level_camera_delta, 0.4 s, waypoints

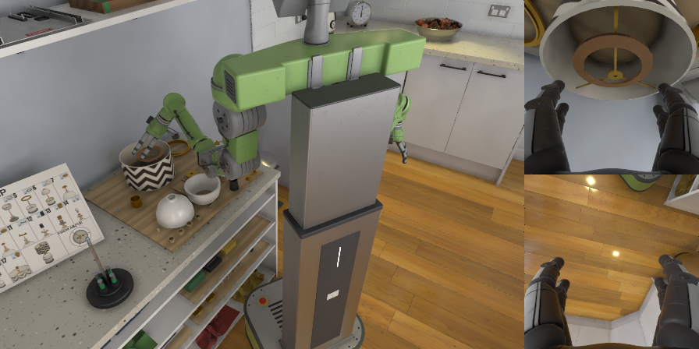R 534 929 1327, 0 100 0, -94 0 34, 126, tips 18 -74 147, 18 74 147, -18 74 147, -18 -74 147. L -506 804 1267, -63 77 8, -13 0 -99, 126, tips 18 73 147, 18 -73 147, -18 -73 146, -18 73 146. Base. Camera 1734, -2 61 79, 100 3 0

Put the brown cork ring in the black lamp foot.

R500500500i500500500m500500500r500500500 L500530500500499500500t500500500i500501499m500500500r500500500
